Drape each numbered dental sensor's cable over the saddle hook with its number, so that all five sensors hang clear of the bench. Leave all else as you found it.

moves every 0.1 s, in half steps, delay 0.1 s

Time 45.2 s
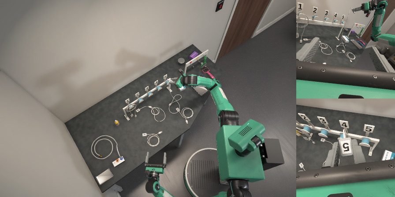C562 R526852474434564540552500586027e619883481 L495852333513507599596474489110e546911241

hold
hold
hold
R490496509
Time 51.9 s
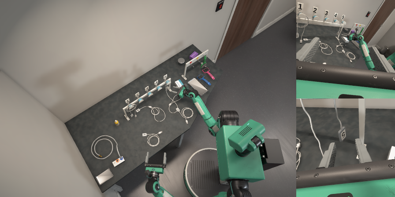C562 R535923496418535545548500588042e627943401 L495852333513507599596474489110e546911241

R534456458491496490500e506500500
R525438449487492483500
R517426439483490477500
R510416431478488471500
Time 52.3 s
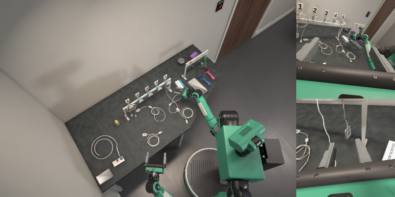C562 R541913487420545540545502589042e627943406 L495852333513506599596474489110e546911241

R504414430476486467500
R498424430478488465500e471456638
R492442430480492465500e490440647
R478480433484500463500e501436632
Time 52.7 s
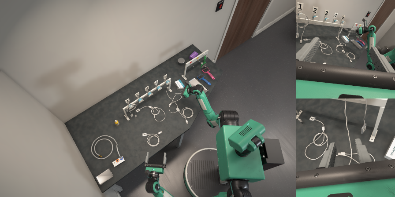C562 R541897473430567525539506592042e623934432 L495852333513507599596474489110e546911241

R465516438488510461500e496432614
R449552441492520458500e490424609
R439572441492526458500e471416606
R435580441490532462500e445416589
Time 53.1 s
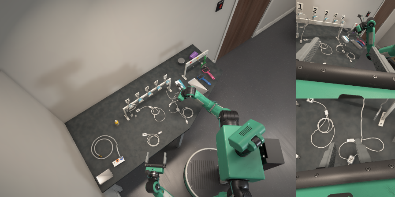C562 R534900461451584524547502588042e622924450 L495852333513507599596474489110e546911241

R433574443490538470500e419428562
R429562444491544482500e405450531
R423552444494550492500e400470503
R419542444498554504500e399480485
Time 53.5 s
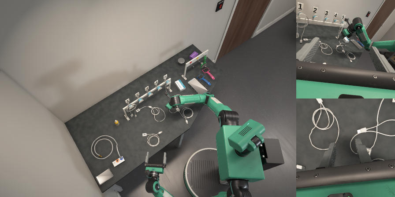C562 R518917449480594529572494570042e602908463 L495852333513507599596474490110e546911241

R417536444503556510500e399484475
R419532446505554512500e400484469
R421528450505552510500e402480465
R434524457505544510500e416476468
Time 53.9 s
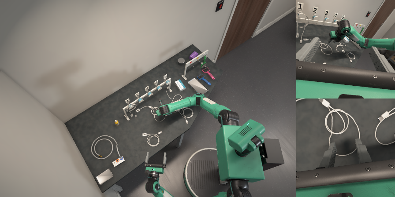C562 R500925438489592538593497536042e582905457 L495852333513507599596474489110e546911241

R450518467504534508500e435478475
R473508479502520504500e461486484
R492502492500508502500e482494493
hold
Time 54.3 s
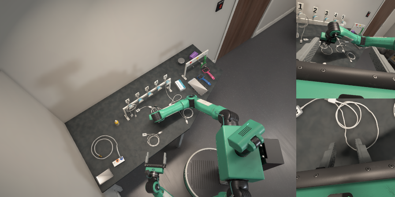C562 R491929432494591542599499516042e573902454 L495852333513507599596474489110e546911241

R502498500
hold
hold
R500498500
hold
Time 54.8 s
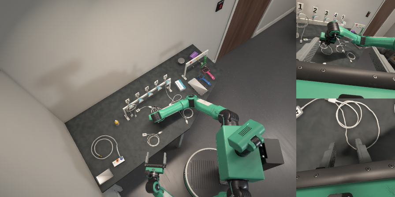C562 R491929432494591542599500516042e573902454 L495852333513507599596474489110e546911241

R500498500
hold
hold
hold
R502514506500500500482e502492508
